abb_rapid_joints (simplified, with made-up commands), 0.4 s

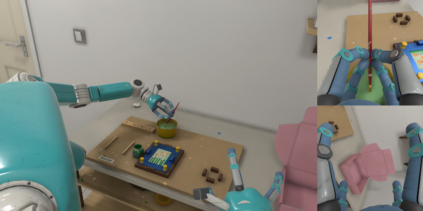R joints 14 47 19 125 94 -65 46, 438 -283 361, 59 78 -22, 78 -48 40, 126, tips 0 -73 123, 72 0 123, 0 72 123, -72 0 123. L joints 38 49 -21 50 -58 65 -129, 611 375 135, 49 -79 -38, -45 -60 66, 8, tips 0 11 122, 11 0 122, 0 -11 122, -11 0 122. Torso joints 478. Base. Camera 104 -590 771, 37 80 -48, 91 -41 1
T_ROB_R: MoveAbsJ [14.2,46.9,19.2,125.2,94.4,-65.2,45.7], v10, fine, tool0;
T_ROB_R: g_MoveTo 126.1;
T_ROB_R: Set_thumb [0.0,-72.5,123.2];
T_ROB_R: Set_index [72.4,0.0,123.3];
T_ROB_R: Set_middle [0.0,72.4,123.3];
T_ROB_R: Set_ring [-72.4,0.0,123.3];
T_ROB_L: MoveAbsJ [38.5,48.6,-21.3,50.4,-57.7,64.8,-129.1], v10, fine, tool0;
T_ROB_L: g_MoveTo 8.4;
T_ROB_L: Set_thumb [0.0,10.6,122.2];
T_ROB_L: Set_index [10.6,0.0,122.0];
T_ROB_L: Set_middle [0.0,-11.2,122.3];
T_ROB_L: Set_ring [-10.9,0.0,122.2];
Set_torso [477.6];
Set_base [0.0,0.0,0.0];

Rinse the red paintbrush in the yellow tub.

T_ROB_R: MoveAbsJ [14.2,46.9,19.1,125.1,94.4,-65.2,45.7], v10, fine, tool0;
T_ROB_L: MoveAbsJ [39.9,46.7,-22.6,51.1,-58.9,62.5,-127.4], v80, fine, tool0;
T_ROB_L: g_MoveTo 0.0;
T_ROB_L: Set_thumb [0.0,8.2,121.0];
T_ROB_L: Set_index [4.5,1.0,119.4];
T_ROB_L: Set_middle [0.0,-5.3,119.4];
T_ROB_L: Set_ring [-4.1,1.0,118.8];
